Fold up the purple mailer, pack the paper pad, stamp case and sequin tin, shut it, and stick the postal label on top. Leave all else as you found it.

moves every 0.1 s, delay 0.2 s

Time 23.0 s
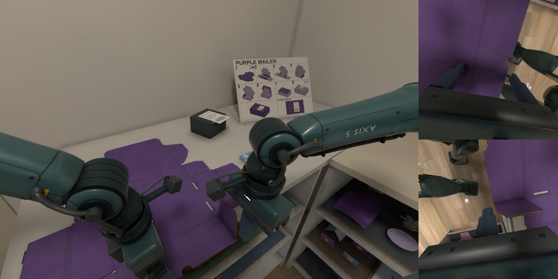C531 R517592305489599494446500584000e596520309 L478597298522597509553496415096e409499271

R492499513e493496504
R493492512e495496502
R491488515e495494501
R489486517e493494502
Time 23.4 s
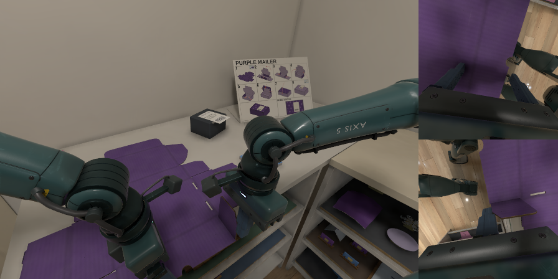C531 R516592307491599493446501584000e594519311 L478597298522597509553496415097e409499271

R486486521e491493503
R485488524
R484492527
R482496530
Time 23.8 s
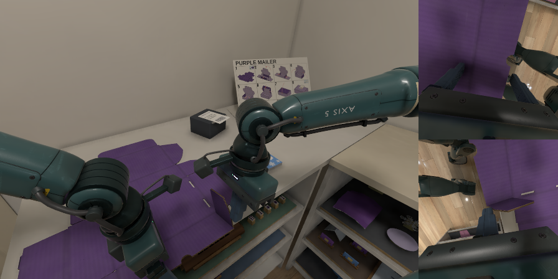C531 R513587312491599493446501584000e591516312 L477597298522597510553497416097e409499272

R481503532
R480512535
R485519530
R493523518500500499500e487506508
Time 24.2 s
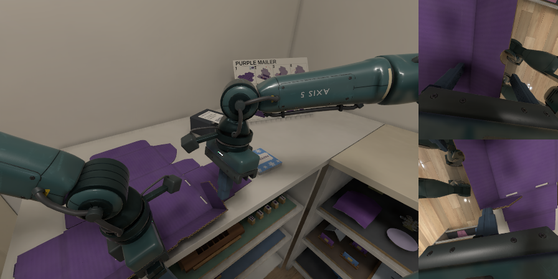C531 R506581323490599493446500584000e584515315 L477598299521597510553497416098e410499272

R500523508
hold
hold
hold
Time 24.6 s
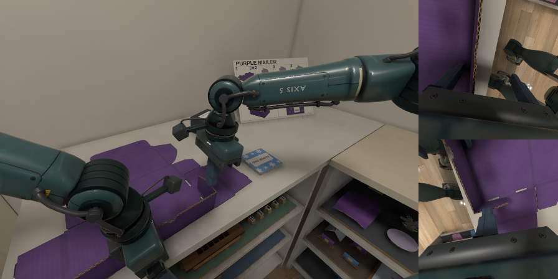C531 R500582332487599495447497584000e580516317 L477598298522597510553497415098e410499272

hold
hold
R501520501497497496500
R497520506497494496500
R494519508498492496500
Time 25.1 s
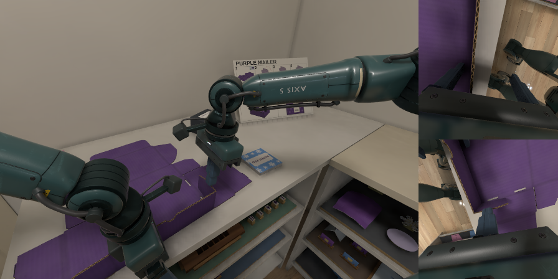C531 R500582333486599496447496585000e580516317 L477598298522597510553497415098e410499272

R495517508498493497500
R496516506499495498500
hold
hold
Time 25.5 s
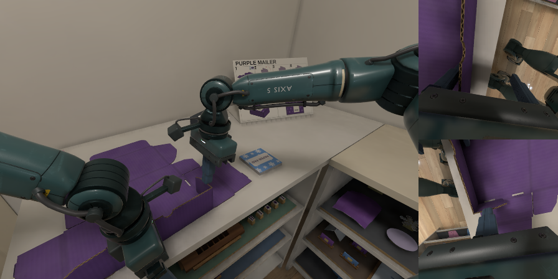C531 R497583335489599493439500579000e575517320 L477598299521597510553497415098e409499272

hold
L503510497495498498460
L501505501498495499460
L500499504499494500460
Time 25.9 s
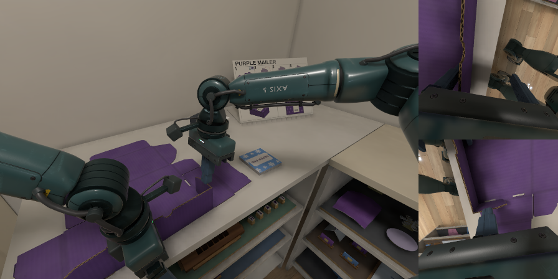C531 R497583335491599492437501578000e574517320 L477598299521597510553497415098e409499272

L499495507500494501460
L498494509501496501460
L497498506500499500460
L496500506500500499460
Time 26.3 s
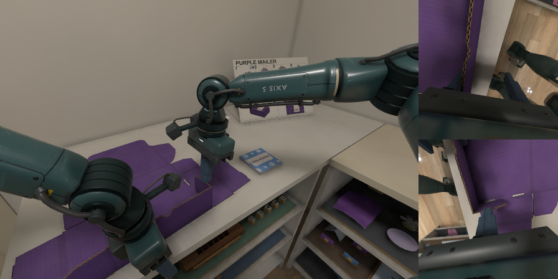C531 R497583335491599492437501578000e574517320 L477597300517597514560501420066e413496271

L496500506500500499460
L496500505500500500461
L496501505
L497501505
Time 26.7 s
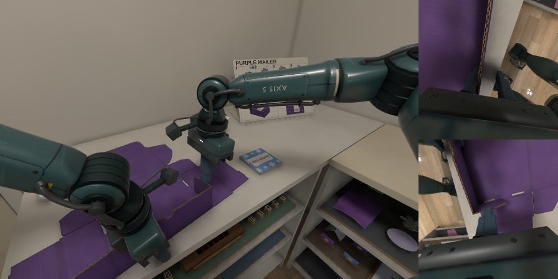C531 R496583335490599492437500578000e574517320 L475596303518597515561501421030e411497270

L497500506
L496500506
L496500507
L497501506
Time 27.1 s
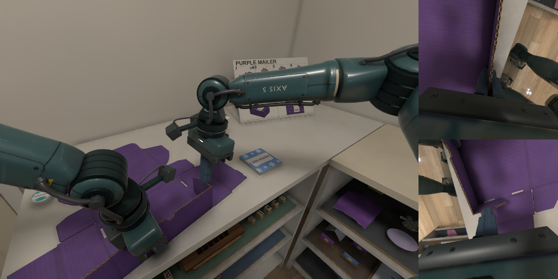C531 R496583336490599492437500578000e574517320 L474596304518597514561500421005e410498271

R501513502
R502499505500495500500
R503485510500490501500 L499501504502502502500
R504484520502487501500 L495501507501508501500
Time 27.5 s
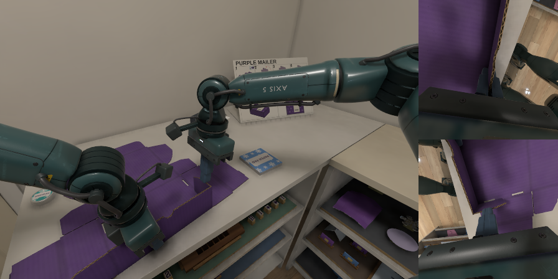C531 R496583336490599492438500578000e574517320 L473596305519597513562499421004e408499271

R505491528503484500500 L488501511500514500500
R504499533503483498500e489503504 L484502514499516500500
R505500533503483498500e487502504 L485503514499515500500
R505499533504483498500 L489510507499509500500
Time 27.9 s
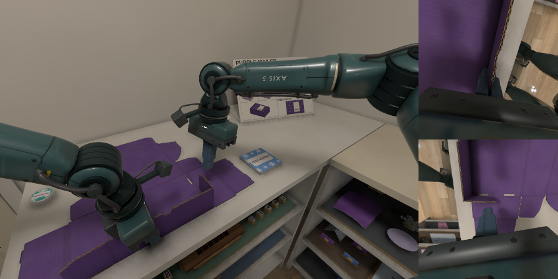C531 R498578342491599492426498568000e573518320 L471596307518597514556502417003e405501270

R505500534504484498500 L494517502
R504501534503484498500 L496519499
R504502533503483498500 L496518499499501500500
R503504531503483498500
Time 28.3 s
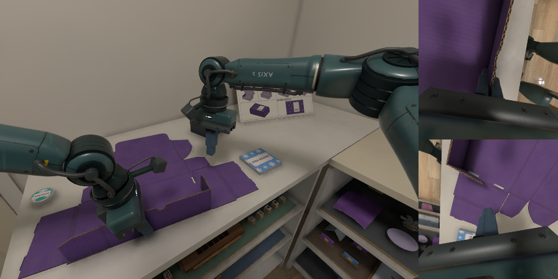C531 R500577356495600495412498547000e567519322 L466596312520597511541502409003e400506271

R502507528503483498500
R500512523503483498500
R499517518502483498500
R498521514501483498500
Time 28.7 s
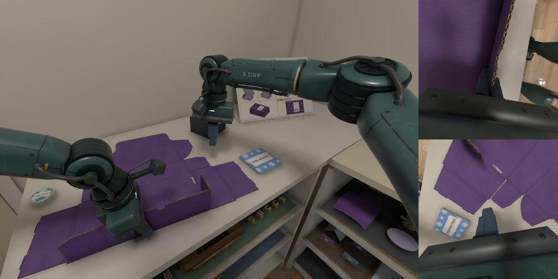C531 R502579371500600499402500520000e560523324 L466598312520597511541502409003e400507271

R498522511501484498500
R498514506501490498500
hold
hold
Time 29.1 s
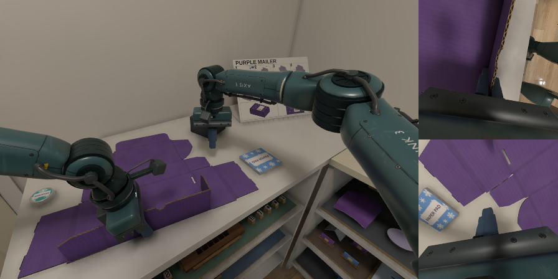C531 R501585377502600501400502498000e555528326 L466598312520597511541502409003e400507271

R499501501
hold
hold
R499502502
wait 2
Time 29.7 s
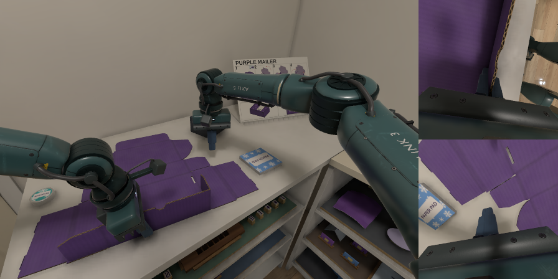C531 R501587377503600502400504492000e554528326 L466598312520597511541502409003e400507271

R499502501
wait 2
R500522501
R500540501
R501536501
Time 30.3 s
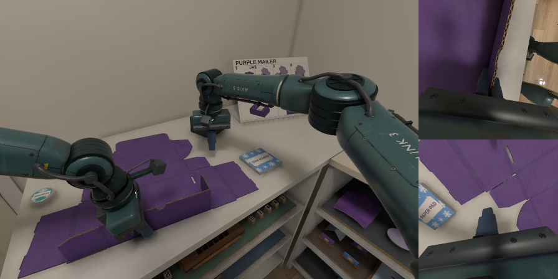C531 R501588378503600502400504492000e554529326 L466598312520597511541502409003e400507271

R499519501e498505501
R495508499
R492504497
R491501497
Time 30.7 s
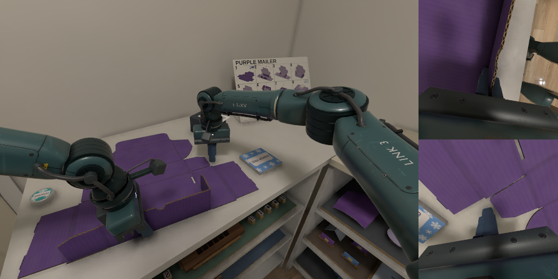C531 R501600378503600502400504492000e554534327 L466598312520597511541502409003e400507271

R492498498
R495493499
R494488498
R493486498
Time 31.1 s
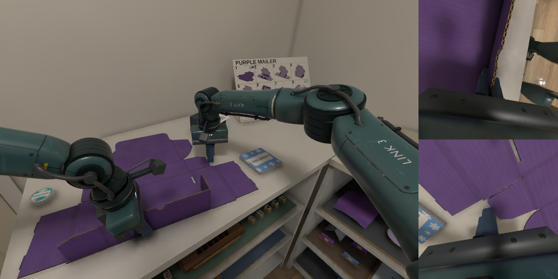C531 R500600377504600502400504492000e553533327 L466597312520597511541502409003e400507270

R493489498
R498501500
R503513502
R505518503
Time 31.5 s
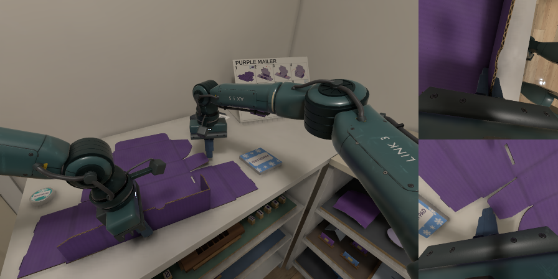C531 R499594377504600502400504492000e552531326 L466597312520597511541502409003e400507270

R504515502
R499509501
R494502499
R493499499499500502500
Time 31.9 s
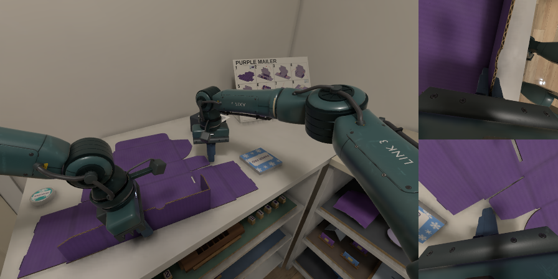C531 R501600377503600502400504492000e554534327 L466597312520597511541502409003e400507271

R493494499498500504500
R492487498496500508500
R489483496495500512500
R486484495494500514500
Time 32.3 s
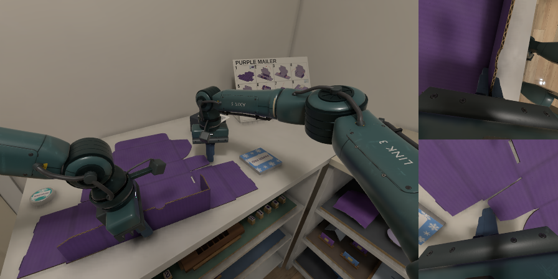C531 R499599377501600501400501492000e554534327 L466597312520597511541502409003e400507270

R483485493494500513500
R479487489495505508500
R474489484496510502500
R471496485496515499500
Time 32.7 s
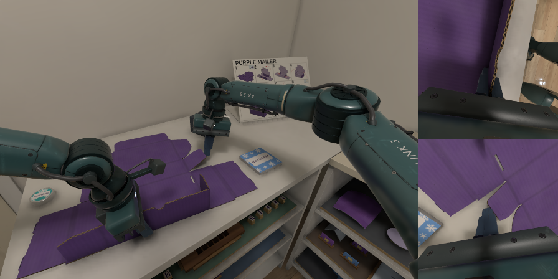C531 R496591375484598494402483494000e558533326 L465598312520597511541502409003e400507270

R471502488496518499500
R471508489496518498500
R471510489496518498540e480498499
R476515491496518499540
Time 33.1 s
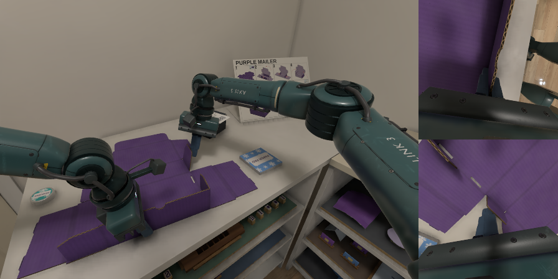C531 R485589369481598492403482515000e553532326 L466598312520597511541502409003e400507271

R481519494496518499540
R488520497496518498540
R493516499497518498540
R497510500497518499540
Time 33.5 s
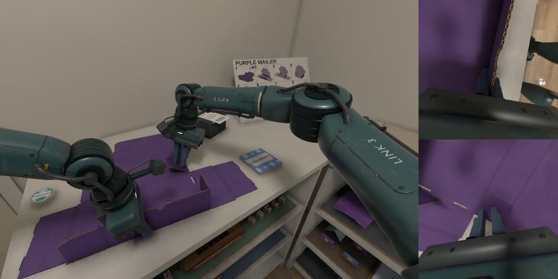C531 R474595364481598491410486541018e546533326 L466598312520597511541502409003e400507271

R499502501496518498540
R502486503497517496540
R504465508499516495534
R504453511499516494500
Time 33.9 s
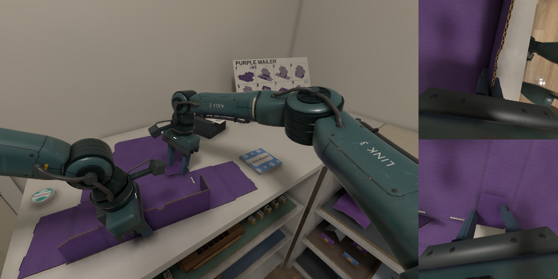C531 R472598364481598492425491565054e544534326 L466598312520597511541502409003e400507271

R505456511499515494500
R509472510500514493500
R514492509501513493500
R515510508502512494500
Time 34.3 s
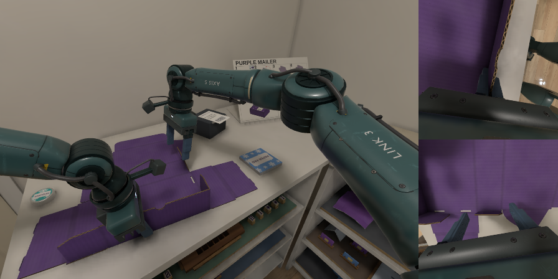C531 R474581368488599495442497581088e540525324 L466598312520597511541502409003e400507271

R513520507501510495500
R508531504500506497500 L497514501
R503537500e504510503 L496514503
R503528494e509504502
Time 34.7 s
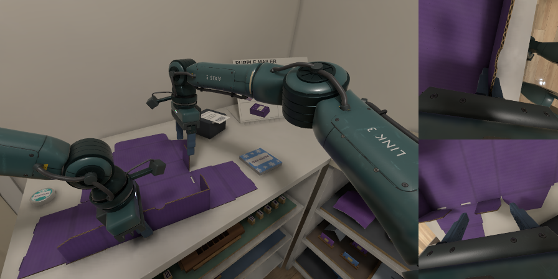C531 R480582371496600498457500590088e540525324 L466598312520597511541502409003e400507271

R504511490
R504498490
R504491489
R506488485
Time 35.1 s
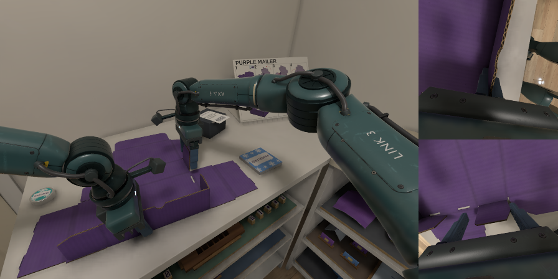C531 R482592368496600499459500591089e544526325 L465597313521597510541501409003e399507271

R508487480
R510490476
R511493473498499498488
R511498473
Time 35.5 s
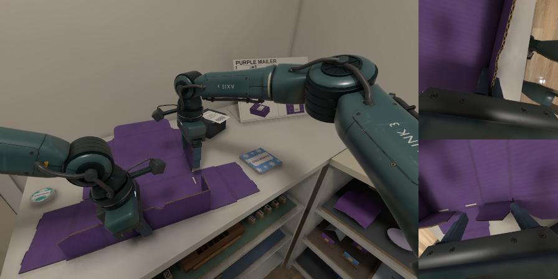C531 R484587364495600500459498591090e551521324 L465597313521597510539501408003e399508271

R510504475496500498476
R510511475495500501500
R510516476494499503500
R508520482493499504500
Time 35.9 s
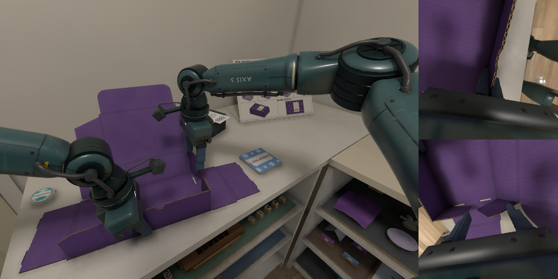C531 R489581354495600502459496591071e559516322 L465598313521597510539501408003e399508271

R505521489493500504500
hold
R503519494
R503518496496499498500
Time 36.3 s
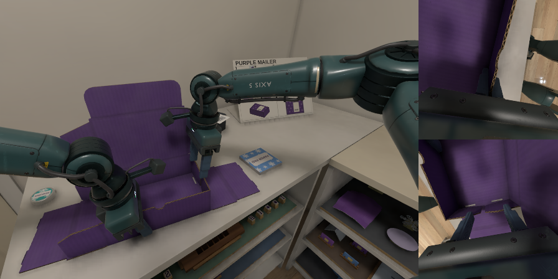C531 R491583347486599498459496591063e568517321 L465598313521597511539502408003e399508271

R503518496
hold
L497512502498499500540
L500504501498500500540
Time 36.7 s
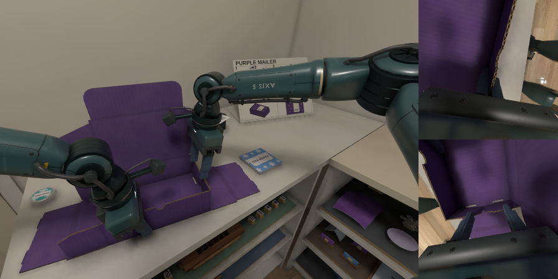C531 R491583347485599498459496591063e569518321 L465598313520597511539502408003e400507271

L502492501498501499540e500495497
L497472501503501498540e491488483
L489454499507500496540e479484467
L482451499508500495540
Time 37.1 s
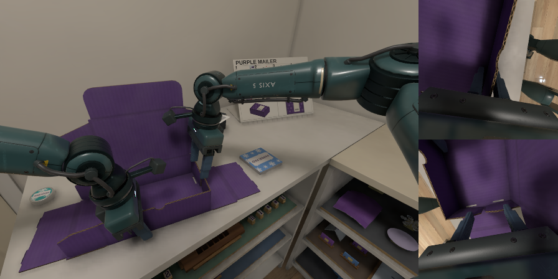C531 R492583346485599497459497591063e570517321 L466596312521597509538501407024e400507270

L477455501509500496540
L466470505508500498540
L454487510507500500540
L447498513507500501540
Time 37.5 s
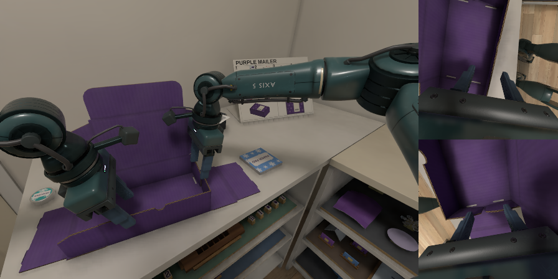C531 R492583346485599496459497591063e569518321 L460579312526595519538508408056e389502254

L448502514506501501532
L447504514506501501500e478528476
L449506514506500502500
L459519514505500502500
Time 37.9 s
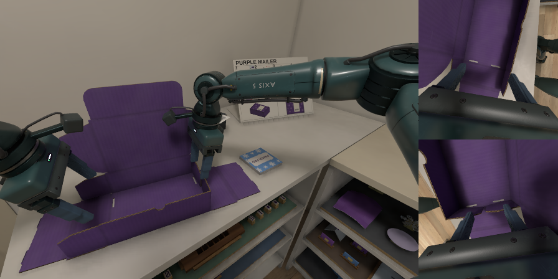C531 R492583346485599496459497591063e569518321 L437573316527591531537520409096e377511241

L474533516503500501500e492524502
L496540518e498518516
L515536517501499500460
L516521506500500501460
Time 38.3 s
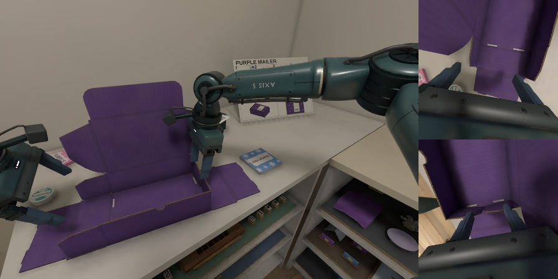C531 R492583346485599496459497591063e569518321 L420580322526589538536527411110e371522236

L507506494500500501460
L503499490499499501460
L505499492498499503460
L508499494498499504460
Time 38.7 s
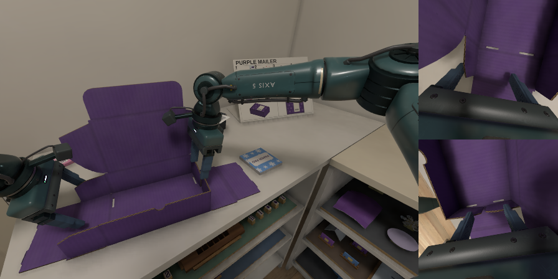C531 R492583346485599496459497591063e569518321 L424590325525589538536528411090e372524242

L510498495498499504460
L511498498498499504460
L513498500498499504460
L514499503498499504460
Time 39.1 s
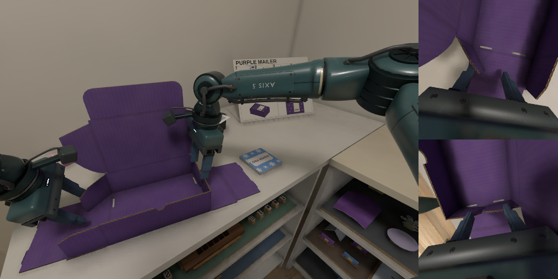C531 R492583346486599496459498591063e569518321 L427589321520591537537528411054e373521243

L515499506499499504464
L516499509500499503500
L516499511503499502500
L516499514508500504500
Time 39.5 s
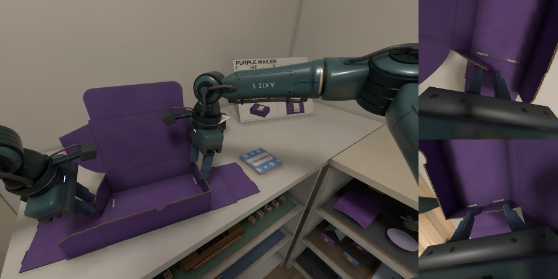C531 R492583346486599496459498591063e569518321 L433588322513593535536528411018e378517249

L515499518513500505500e514489514
L514498522515500506500
L512497525516500506500
L510498525515500506500
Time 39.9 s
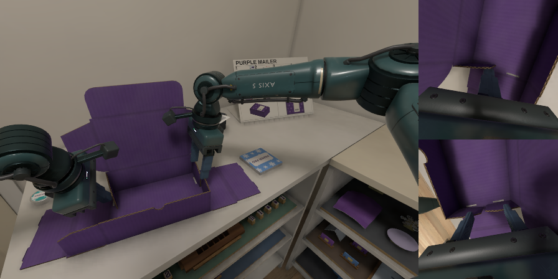C531 R492583346485599496459497591063e569518321 L440587327508589545535540415000e383513256

L508499524514500505500
L505500521509500503500
L502501516504500501500
L500501509
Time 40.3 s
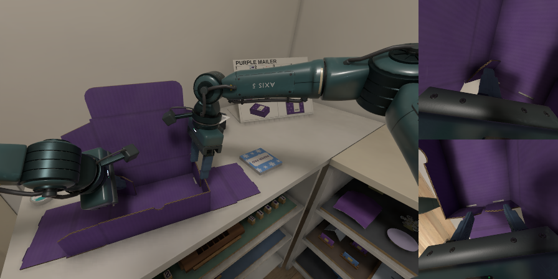C531 R492583346485599496459497591063e569518321 L444586336501579561531558425000e389513263

L499501504
hold
hold
hold
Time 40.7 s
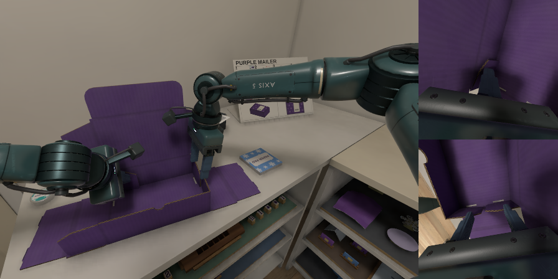C531 R492583346485599496459497591063e569518321 L445586341499575566530563428000e390514265

L500501502
L500498500498500500500
L499485492492499499500
L497471482486499497500e500476481
L496470472483499496500
